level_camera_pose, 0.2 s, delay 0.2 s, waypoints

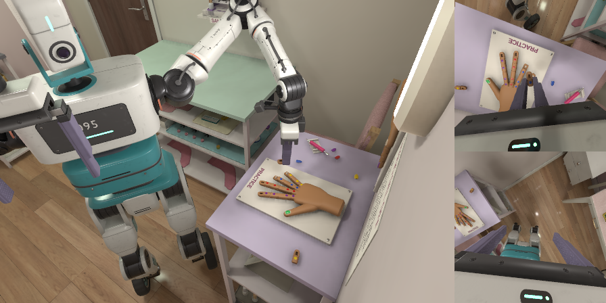R -321 317 290, 0 100 0, -95 0 -33, 128. L 138 636 619, 1 100 0, 11 0 99, 16. Base. Camera 739, -6 69 72, 100 9 0
R420579323500600500405500467128 L534659405501600500511500599016 B500500500

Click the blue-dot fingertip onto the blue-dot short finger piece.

L526671404500600500563500578000
